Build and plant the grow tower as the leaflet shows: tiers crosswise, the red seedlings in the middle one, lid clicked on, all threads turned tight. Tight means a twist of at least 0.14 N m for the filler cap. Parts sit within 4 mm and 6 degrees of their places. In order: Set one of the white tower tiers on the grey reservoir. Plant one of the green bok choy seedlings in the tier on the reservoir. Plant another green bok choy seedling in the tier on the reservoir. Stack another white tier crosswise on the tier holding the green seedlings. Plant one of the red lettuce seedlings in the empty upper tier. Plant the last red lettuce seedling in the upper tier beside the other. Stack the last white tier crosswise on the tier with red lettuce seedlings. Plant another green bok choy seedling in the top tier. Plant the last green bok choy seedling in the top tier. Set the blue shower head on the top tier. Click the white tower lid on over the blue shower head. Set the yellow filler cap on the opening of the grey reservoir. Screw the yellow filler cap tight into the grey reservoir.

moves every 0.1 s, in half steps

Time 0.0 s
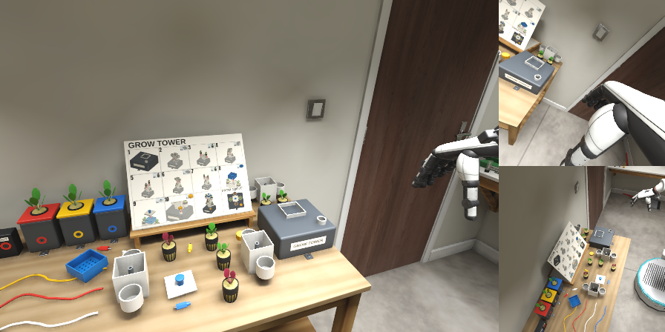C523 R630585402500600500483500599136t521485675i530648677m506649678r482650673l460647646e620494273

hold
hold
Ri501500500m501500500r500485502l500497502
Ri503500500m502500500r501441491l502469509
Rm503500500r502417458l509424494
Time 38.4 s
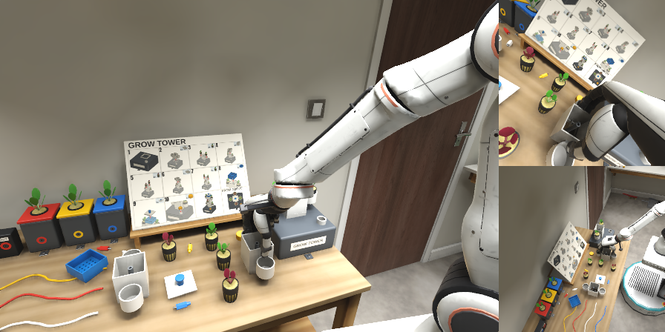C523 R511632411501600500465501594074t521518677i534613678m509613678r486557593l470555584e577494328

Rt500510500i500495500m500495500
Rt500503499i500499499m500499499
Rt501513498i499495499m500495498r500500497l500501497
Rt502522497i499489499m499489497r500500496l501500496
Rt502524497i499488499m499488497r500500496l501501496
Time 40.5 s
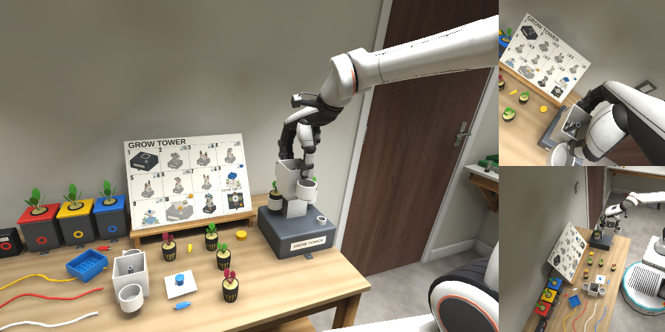C523 R537573427499600500466500594070t521520677i534611678m509611678r486560579l469560573e593494303

R527476606
R526486605
R523506592
R517532570
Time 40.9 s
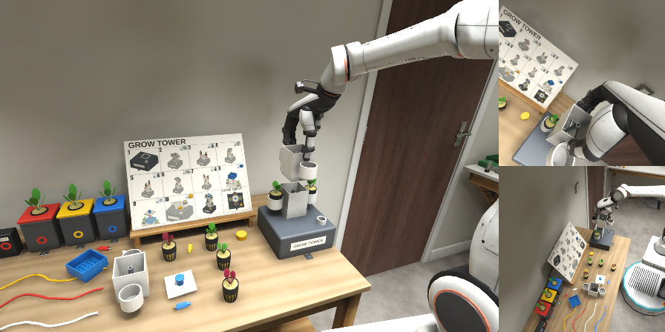C523 R542571449500600499466501594070t521520677i534611678m509611678r486560579l469560573e586493321

R509546540
R506548516
R502536501
hold
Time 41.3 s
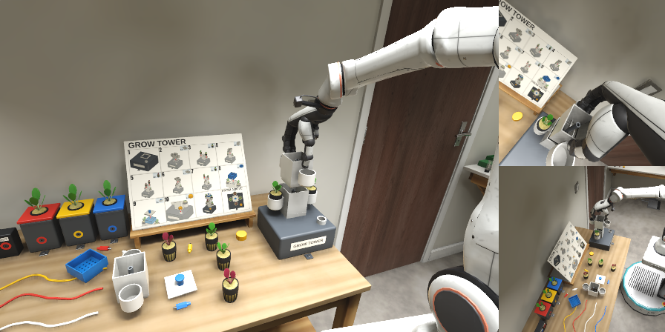C523 R543581454500600499466501594070t521520677i534611678m509611678r486560579l469560573e585493327

hold
hold
hold
R502502501
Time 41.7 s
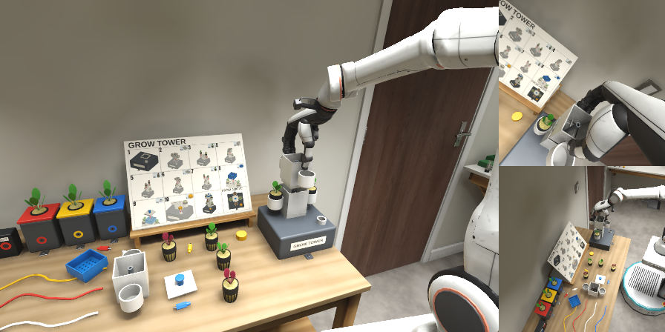C523 R543581454500600500467500594070t521520677i534611678m509611678r486560579l469560573e585493327

R502506501500502500500
R502508501
R502508501
R502508501
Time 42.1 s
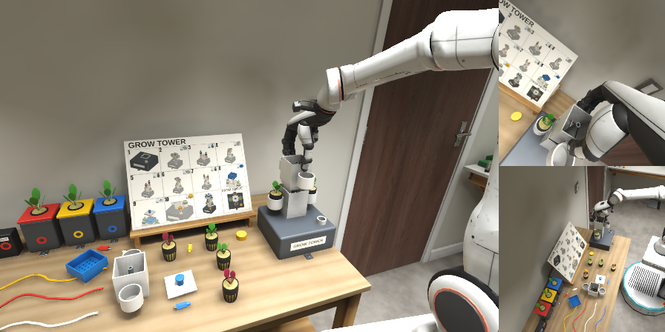C523 R543583455500600500467500595070t521520677i534611678m509611678r486560579l469560573e585494328

R502510501
R502508501
R502508499
R501508496
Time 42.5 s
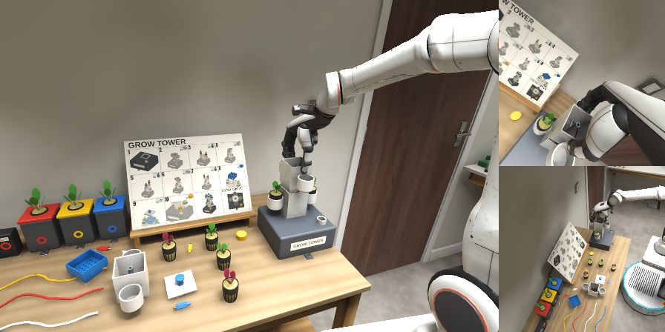C523 R543585455500600500467500595070t521520677i534611678m509611678r486560579l469560573e585494329

R501510496
R501510498
R502508501
R502504499
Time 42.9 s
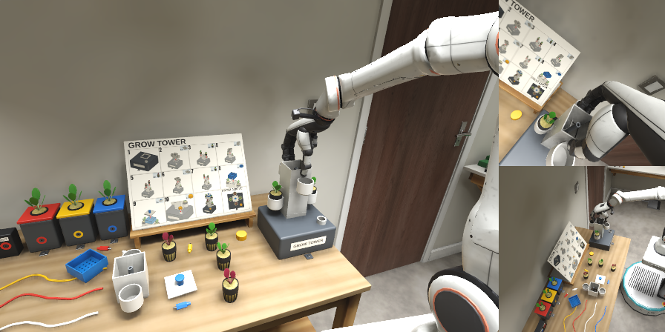C523 R543588455500600500467500595070t521520676i534611678m509611678r486560579l469560573e584494329

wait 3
R501500498t502522497i499489499m499489498r500501500
Rt501509499i499495499m500495499
R501498498t500499500i500501500m501500500r500499500
R502496499t500499500m500501500r500499500
R502492499t500499500i500502500m500502500
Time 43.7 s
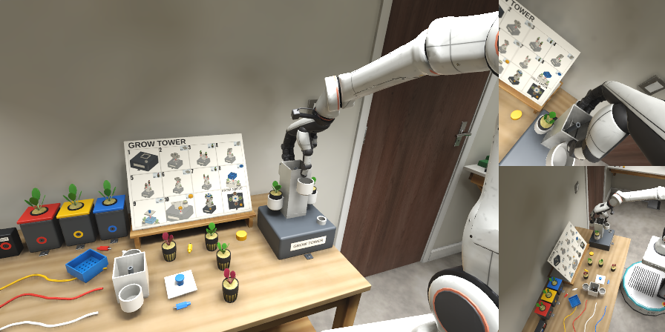C523 R543588455500600500467500595074t521517676i534613678m510613678r486560580l469560573e584494329

R502486499t500499500i500502500m500502500
R501470498500500500500t500496500i500505500m500505500l500500501
R496454493t500494500i500507500m500507500r500497504l500500504
R476444474500492500500r500498509l501497507
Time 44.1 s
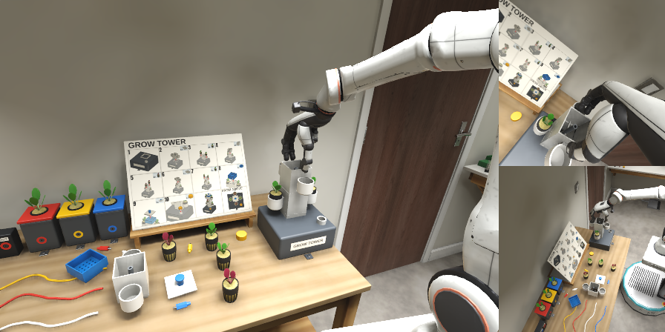C523 R542582454500600500467500595083t521514676i534618678m510618678r486558581l468560574e585493328

R455446454500484500500t500498500r500499507l502495506
R437474436500476500500m499501500r500500504l501497505
R427508429498472499500r500500503l501499504
R423530428498470499500r500500503
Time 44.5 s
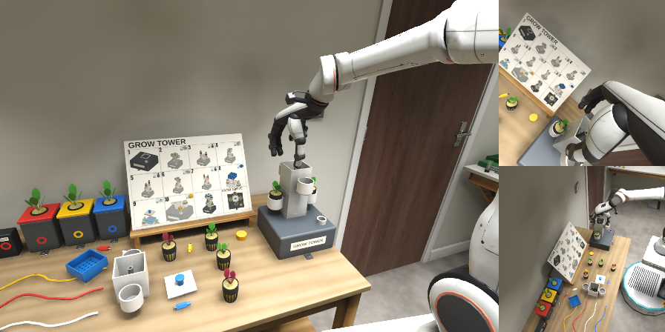C523 R530576443501600500453500588088t521511676i534621678m509621678r486557589l470555582e586493321

R423538428498470501500r500500503l501500503
R425542428499468504500r500500503l500500502
R424544432499466502500
R422544440498466501500
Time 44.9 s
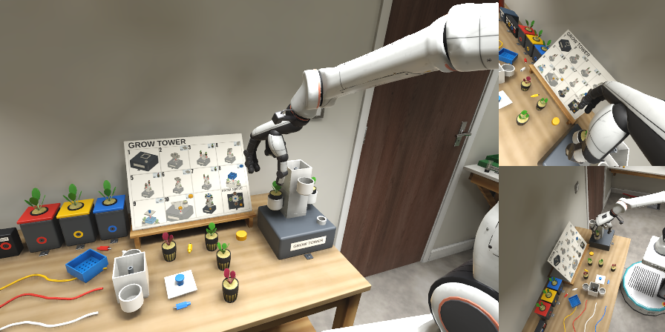C523 R513585428501600501433500575088t521511676i534621678m509621678r486557593l470555585e587493319

R414546446498464501500
R411546455499464504500
R409546463499466504500
R406546473499466504500
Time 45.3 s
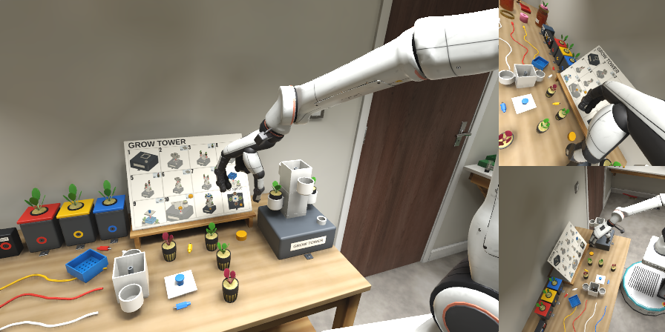C523 R494594418501600501416501555088t521511676i534621678m509621678r486557593l470555585e581493325

R402546480499464504500
R403544490499466504500
R399546496499466504500
R398544501499468504500
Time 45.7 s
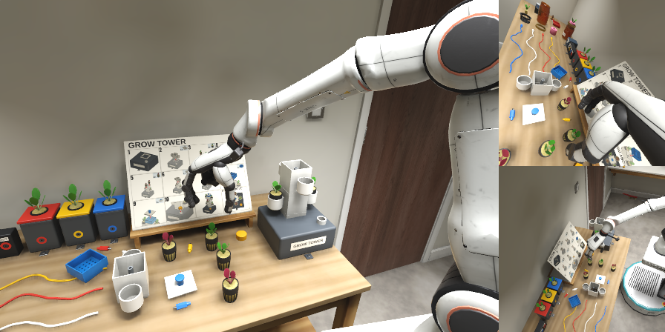C523 R472604415501600500405501531088t521511676i534621678m509621678r486557593l470555585e568498339

R401544502499470504500
R405546504499472504500
R412548503501474504500
R422548502501478504500
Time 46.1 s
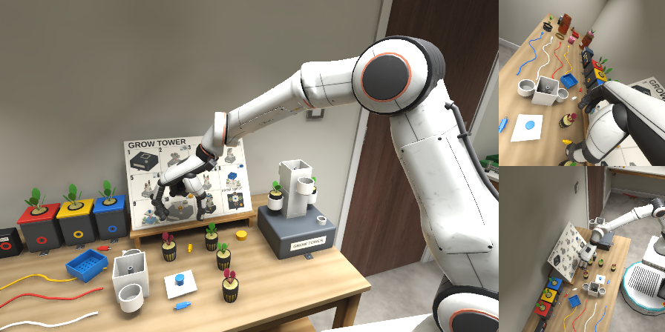C523 R451614416502600500400502509088t521511676i534621678m509621678r486557593l470555585e552508352

R439546501501484504500
R463544500501490504500
R481540501
R494524500501498502500
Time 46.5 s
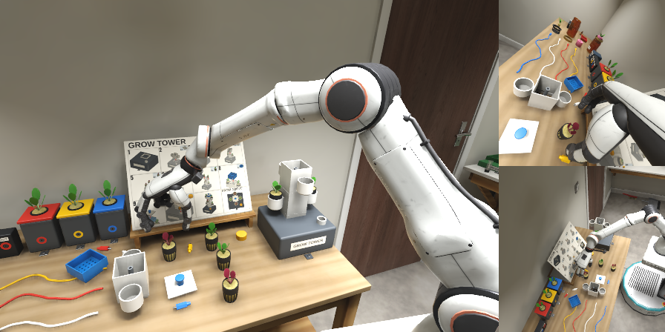C523 R442623416501600500400501501088t521511676i534621678m509621678r486557593l470555585e544516357

hold
hold
hold
R504526501t500503500i500496500m500497500
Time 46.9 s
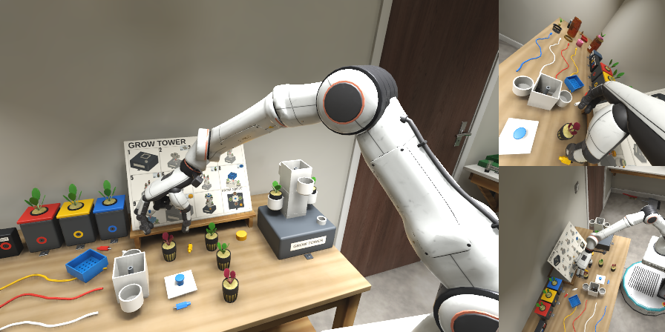C523 R442625416500600500400500500088t521511676i534621678m509621678r486557593l470555585e544517357

R505550504499502502500t500509500i500491500m500492500
R505564504t500512500i500487500m500488500
R502556501t500512500i500490500m500489500
R502546499500500500500t500503500i500495500m500495500
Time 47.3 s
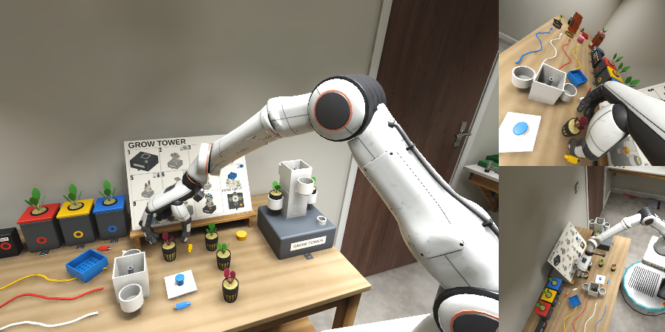C523 R442637417500600500400500501064t521523677i534608678m509609678r486557593l470555585e541521361

R502534499t500502500i500498500m500497500
R502516499t500498500i500501500m501500500
Rt501508499i499496500m500496499r500500499l501500498
Rt500502500i500499500m500499500r500500501l501500500
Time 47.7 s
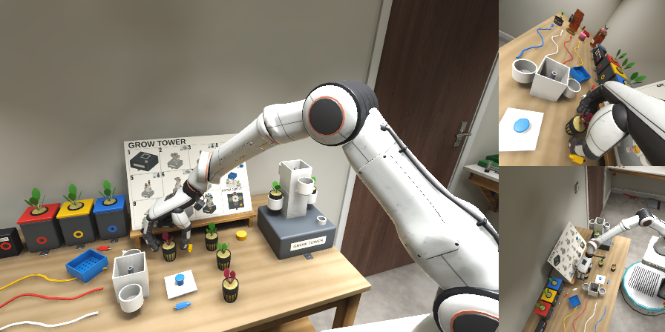C523 R442642417500600500400500501059t521526676i534606678m509606677r486557593l470555584e539523362

Rt500507500i500497500m500497500r500500499l500500499
Rt500501500r500500501l500500501
Rt500506500i500493500m500493500
Rt500510500i500489500m500489500
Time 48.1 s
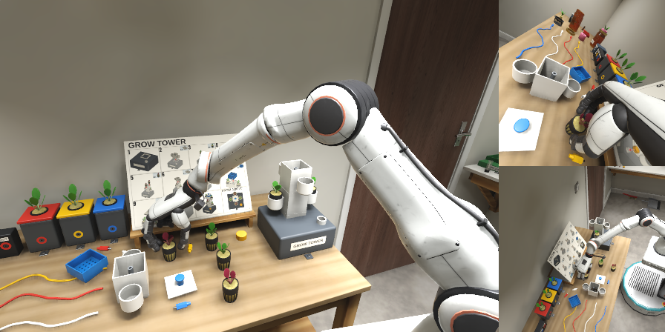C523 R442641417500600500400500501049t522531676i534601678m509602678r486557594l470555585e540523362

Rt500510500i500489500m500489500
Rt500503500i500496500m500496500
Rt500501499i499500499m500500499l500500499
Rt501506498i499499499m500499499r500501497l500501497
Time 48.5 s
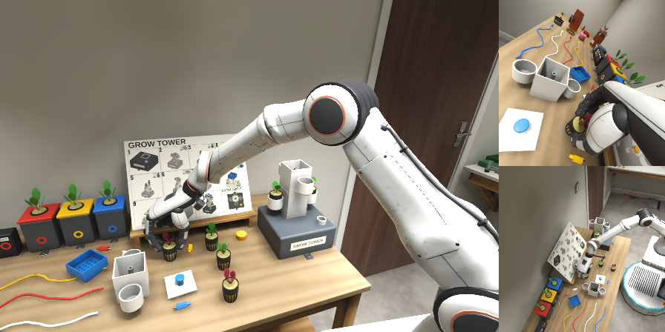C523 R442641417500600500400500501039t521535677i534595678m509595678r486557594l470555585e540523362

Rt501508498i499497499r500500496l501501496
R502494499m500497499r500500496l501501496
R502476499r500500496l501501496
R504452501t500506499r500500496l501501497
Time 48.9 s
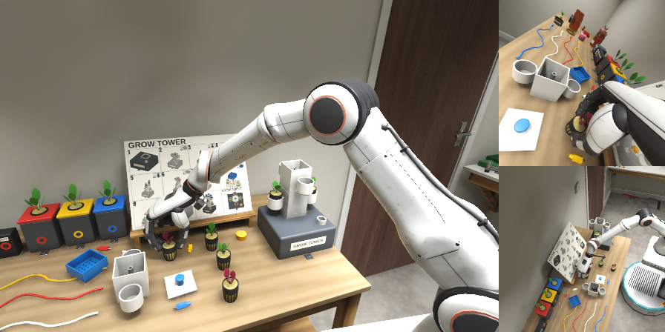C523 R442640417500600500400500501038t522537676i533596678m509595678r486557589l470557580e540522361

R510428507r500501496l500501497
R520414516500498500500r500501496l500501497
R537410532
R551414546500496500500r499501496l500501497
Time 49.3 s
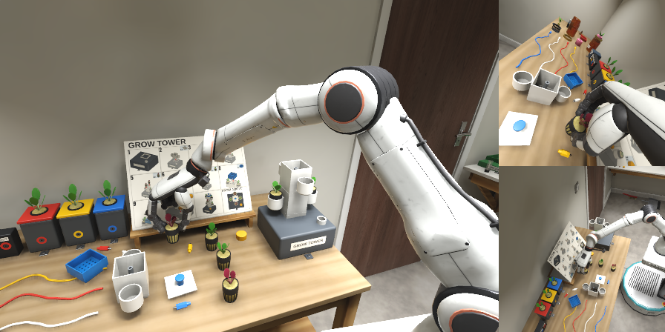C523 R446623421499600500400499500038t521536676i533596678m509595678r486558584l470558576e546516359

R563424556
R568434561499496498500r499501497l500501497
R571442564499496498500
R574446567501496498500r500502499
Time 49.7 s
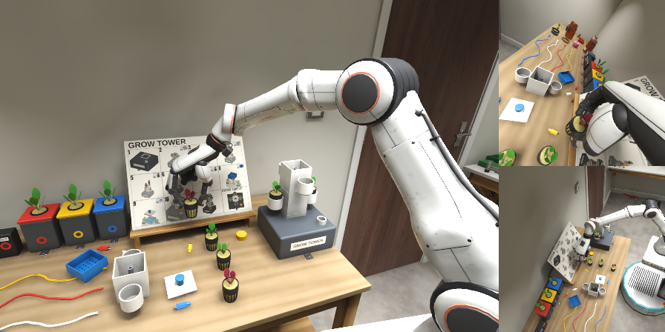C523 R459609434499600500400499497038t521536676i533596678m509595678r486559580l469559572e553514362

R577448566500496500500
R577446564498494499500
R578448560
R581448559501496498500
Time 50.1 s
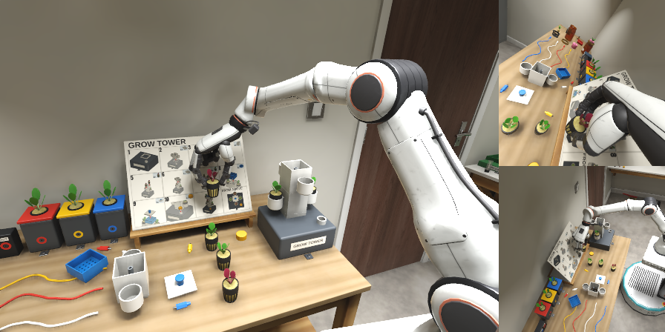C523 R476598448499600500400499494038t521536676i533596678m509595678r486560580l469559572e559514367

R585446552501496498500
R588444549501496498500
R588446540499496498500
R593446538499494498500
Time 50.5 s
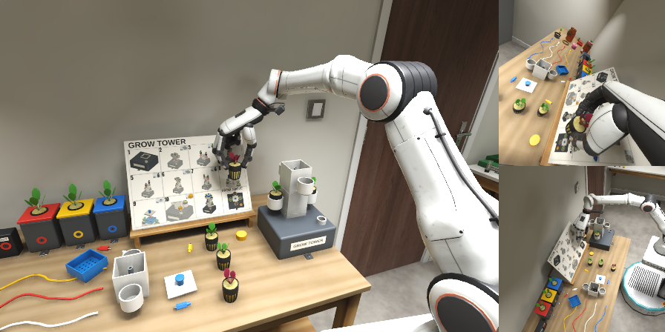C523 R493586458499600501400499491038t521536676i533596678m509595678r486560580l469559572e566515371

R595446530
R595446526499496498500
R598444522499496498500
R598450522499496498500
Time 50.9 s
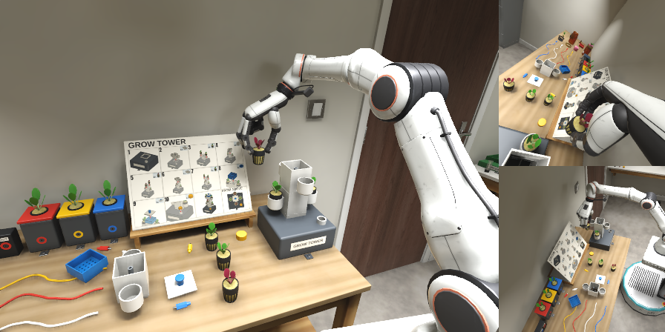C523 R514575465499600500401499487038t521536676i533596678m509595678r486560580l469559572e573515374

R598456522498496499500
R596468522498496499500
R582496518
R563524512499498498500
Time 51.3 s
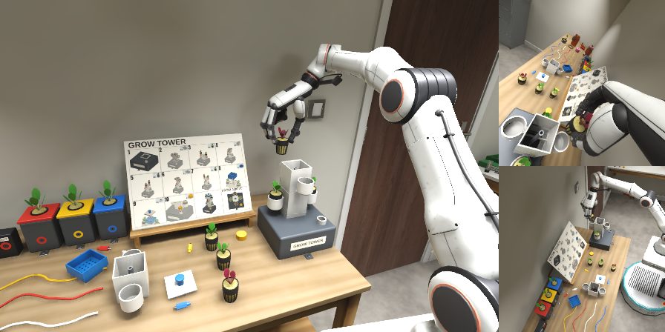C523 R533569469499600500401499485038t521536676i533596678m509595678r486560580l469559572e580518377

R534540506
R512540501
R501524496
R501508496
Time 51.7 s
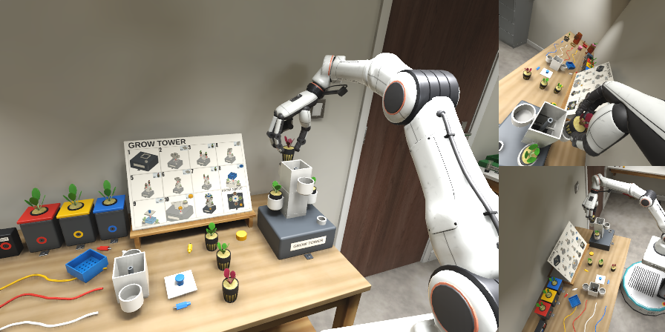C523 R537577470500600499401499485038t521536676i533596678m509595678r486560580l469559572e581518378

hold
hold
R499514502
R499532504
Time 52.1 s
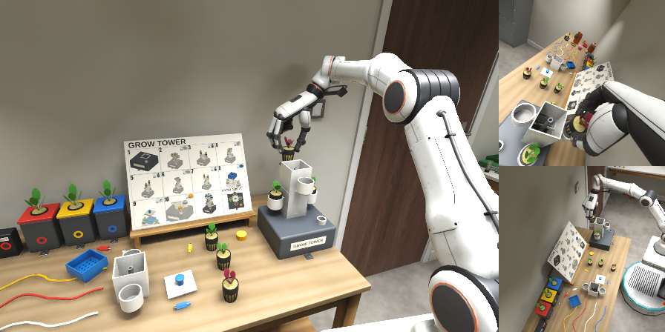C523 R537578470500600500401500485038t521536676i533596678m509595678r486560580l469559572e581518378

R499544502
R501544498
R501536498
R501524498
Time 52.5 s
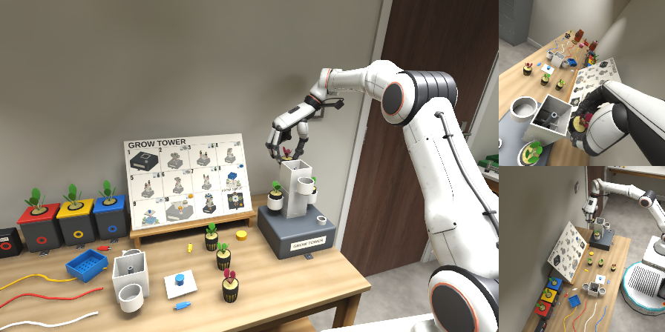C523 R537587471500600499401500485038t521536676i533596678m509595678r486560580l469559572e581519379

R502512499
hold
hold
hold
R501496496t501503500i500498500m500499500
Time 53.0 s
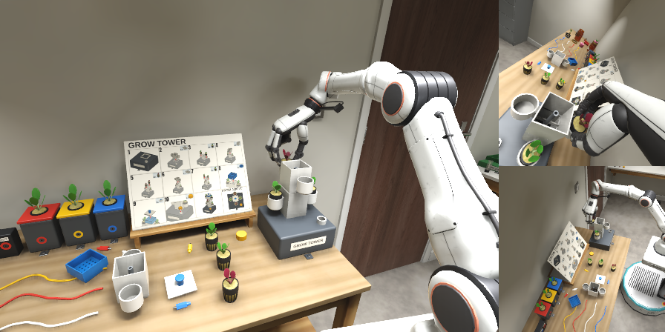C523 R537589471500600500401500485038t521536676i533596678m509595677r486560580l469559572e581519379

R501494498t500501500i500499500m500499500
R501494498t500499500i500501500m500501500
R501494498t500499500i500502500m500502500
R501490498t500498500i500503500m500503500
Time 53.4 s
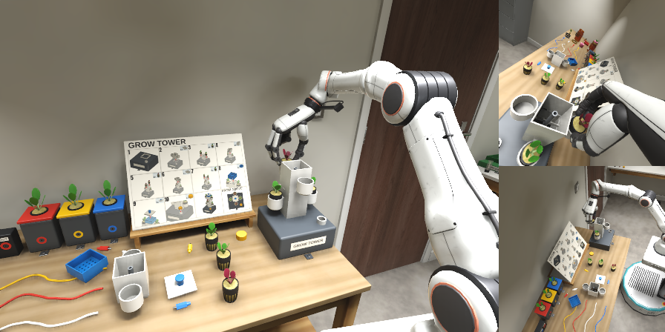C523 R537588471500600500401500485041t521535676i534597678m509596678r486560580l469559572e581519379

R502486499t500497500i500503500m500503500
R503472497t500493500i500507500m500508500r500499502l501498504
R503450497r500497509l500498504
R501422496i500504500m500505500l501497508
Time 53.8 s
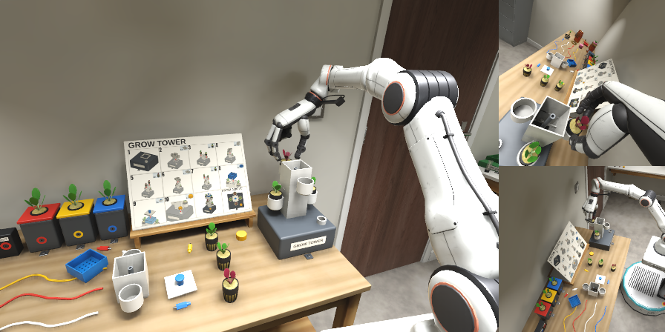C523 R537582471500600500401500485054t521529676i534604678m509604678r486559584l469558575e581518378

R500402494i500502500r500499504l500499505
R494394484r500500503l500500504
R486404469r500500503l500500502
R474440445l501500502
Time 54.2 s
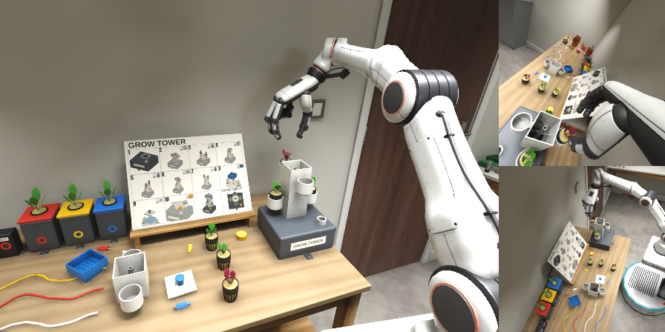C523 R536561468500600500401500485057t521527676i534606678m509605678r486557590l469556581e580518377

R464480423r500500503l501500502
R460520415r500500503l501500502
R460546415500498500500
R463562418l500499501
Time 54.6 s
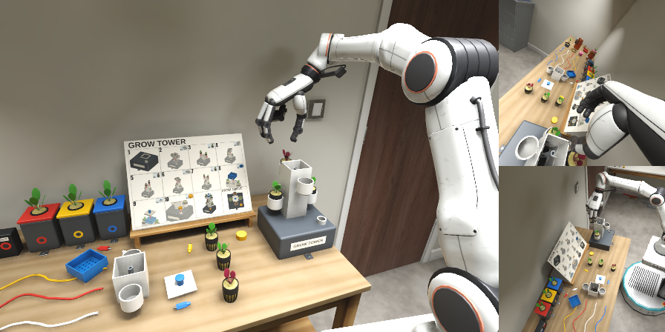C523 R527564451500600500401500484057t521527676i534606678m509605678r486557594l470556584e579505360

R463564420
R463566420
R463564420
R465566419
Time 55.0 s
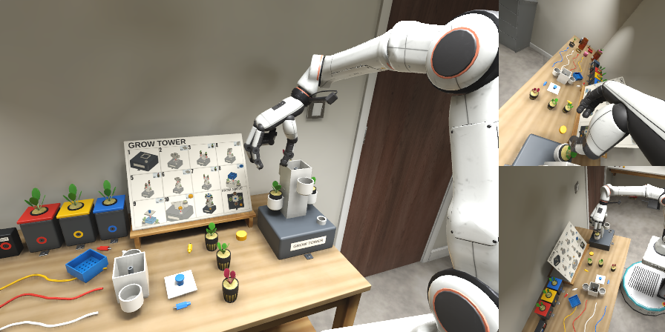C523 R519579434500600500401500484057t521527676i534606678m509605678r486557594l469555584e579498346

R465564421
R465564421
R463564420
R465564421
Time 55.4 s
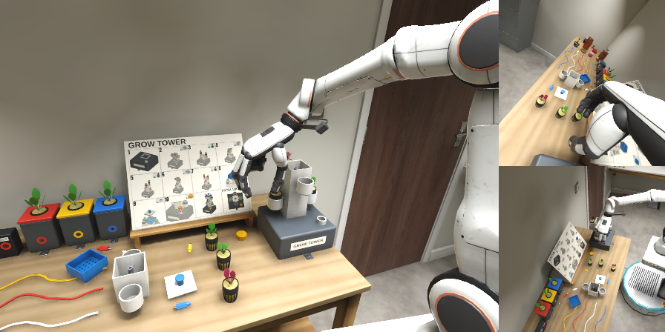C523 R510593417501600500401501484057t521527676i534606678m509605678r486557594l469555584e579496337

R463566420499498502500
R462564422
R462564422
R464564423
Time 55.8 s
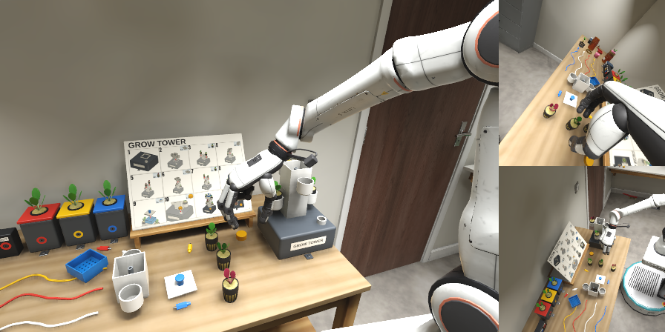C523 R502608400501600500401501483057t521527676i534606678m509605678r486557594l469555584e579495332

R466562423
R468556430
R473548442
R478538454
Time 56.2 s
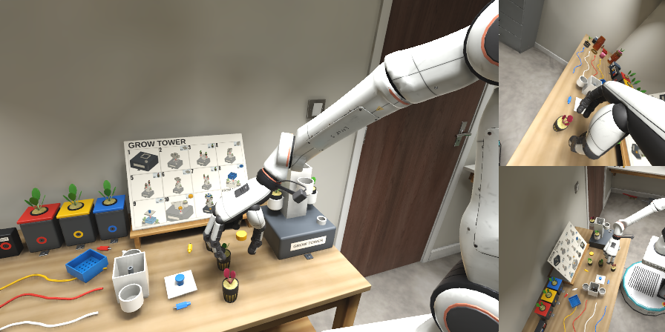C523 R495621385501600500401501483057t521527676i534606678m509605678r486557594l469555584e577494330

R483528464
R492516479
hold
R500498500
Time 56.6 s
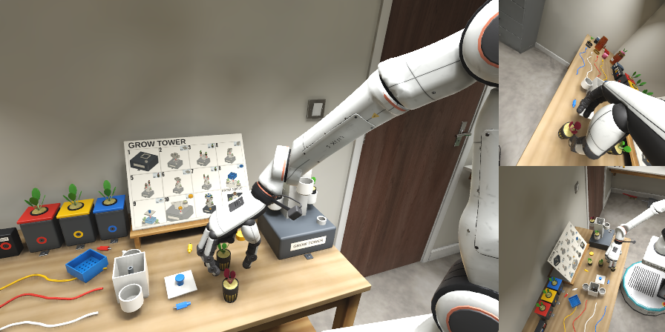C523 R493625380501600500401501483057t521527676i534606678m509605678r486557594l469555584e576495330

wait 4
R502498501
hold
hold
R502524501
